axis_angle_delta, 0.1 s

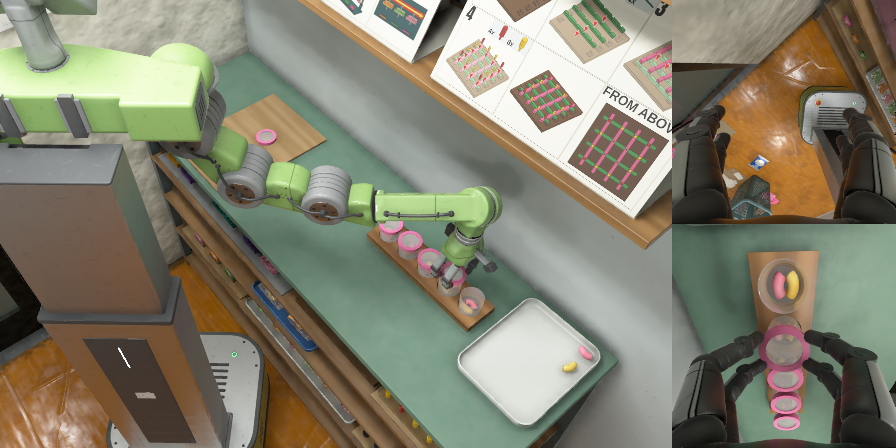R 23 -744 90, 7 6 -100, -65 76 0, 43, tips 19 -29 146, 18 30 146, -18 30 146, -18 -29 146. L 316 368 67, 0 0 -100, 0 -100 0, 126, tips 18 74 147, 18 -74 147, -18 -74 147, -18 74 147. Base. Camera -843 -508 1333, 63 3 -78, 2 -100 -1

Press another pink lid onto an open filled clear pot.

right position: -0.2 -0.2 -0.9; rotation: 0.67 -0.74 0.00 4.0; gripper: 2.8; thumb: -0.1 1.9 -0.6; index: 0.2 -2.8 -0.9; middle: 0.2 -2.8 -0.9; ring: 0.2 2.6 -0.9
left position: -0.1 -0.1 0.0; rotation: 0.98 -0.19 -0.04 0.1
base: 0.0 0.0 0.0
